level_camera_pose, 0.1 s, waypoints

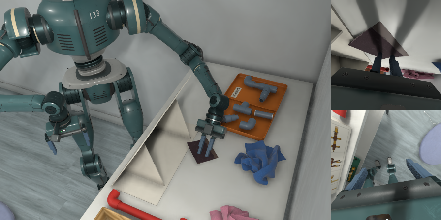R -402 815 746, 0 100 0, -96 0 -29, 110. L 87 929 785, -34 72 -60, 87 1 -49, 22. Base. Camera 1726, -5 66 75, 100 7 0
R399704436500600500404500471110 L522732446466572440587501451022 B500500500

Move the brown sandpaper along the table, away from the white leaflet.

R400704436 L528733451473575440592501461022
